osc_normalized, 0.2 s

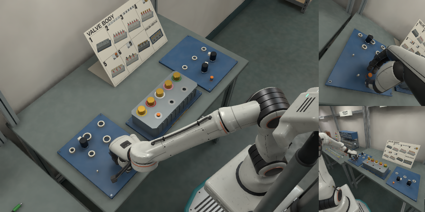R 421 422 31, 0 0 -100, 100 -6 0, 28, tips 21 42 177, 34 91 179, 9 91 178, -14 57 94, -31 56 85. Base. Camera -111 679 1224, 45 -38 -81, -64 -77 0

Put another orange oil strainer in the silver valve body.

[0.000, 0.000, 0.000, 0.000, 0.000, 0.000, 0.69, -0.001, 0.029, 0.000, 0.000, -0.041, -0.006, 0.000, -0.025, 0.000, 0.000, 0.000, 0.000, 0.000, 0.000, 0.000, 0.000, 0.000, 0.000]
